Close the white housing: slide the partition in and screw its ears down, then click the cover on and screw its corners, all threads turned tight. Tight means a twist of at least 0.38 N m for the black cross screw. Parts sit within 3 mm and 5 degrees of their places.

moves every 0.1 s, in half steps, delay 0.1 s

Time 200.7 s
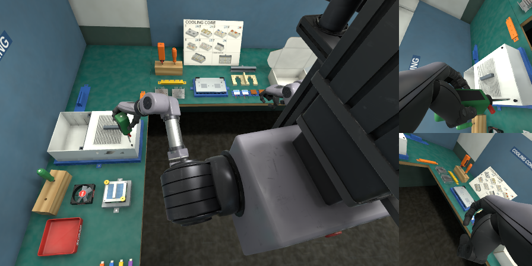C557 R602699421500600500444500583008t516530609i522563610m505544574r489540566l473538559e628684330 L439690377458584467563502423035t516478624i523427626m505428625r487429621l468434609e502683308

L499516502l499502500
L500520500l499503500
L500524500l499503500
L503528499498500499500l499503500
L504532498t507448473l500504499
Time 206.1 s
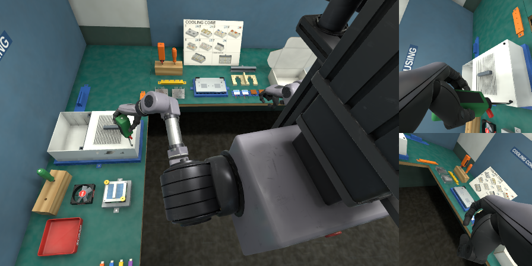C557 R601699421500600500444500583008t516530609i522563610m505544574r489540566l473538559e628684330 L439695378462585464572502430035t512480623i523430626m505430625r487429621l468433610e503683309

hold
hold
hold
L500516496
L501504498
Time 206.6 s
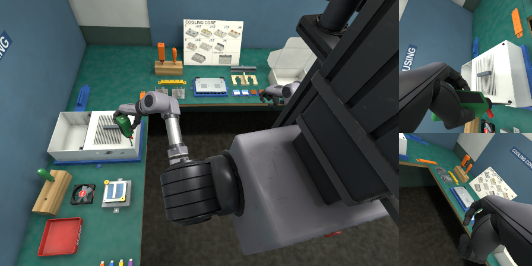C557 R601699421500600500444500583008t516530609i522563610m505544574r489540566l473538559e628684330 L439695378463585463572501430035t512480623i522431625m505430625r487430621l468433609e503683309

L506490499
L504476498500506500500
L499470502499508502500t504447473i497533487m500516494
L497468508498512503500
Lt505449473i497534487l500503500
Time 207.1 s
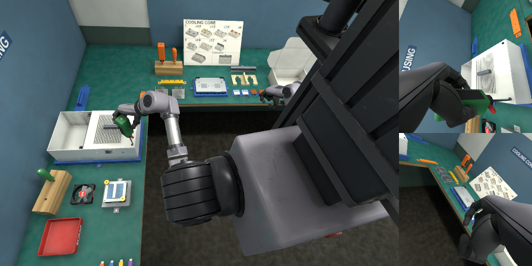C557 R602699421500600500444500583008t516530609i522563610m505544574r489540566l473538559e628684330 L439693377463585463570499428035t516478624i523427626m505428626r487429621l468433609e502683310

L501490503
hold
hold
hold
hold
L499502497498504499500
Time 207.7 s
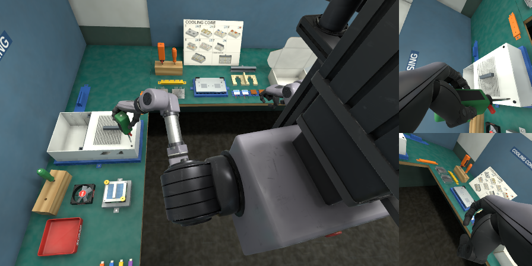C557 R602699421500600500444500583008t516530609i522563610m505544574r489540566l473538559e628684330 L439690378460585465567500426035t516478624i523427626m505428626r487429621l468434609e502682310

L499504494497506498500
L499508494497508498500
L499510494497508498500
L499508497
L498506499
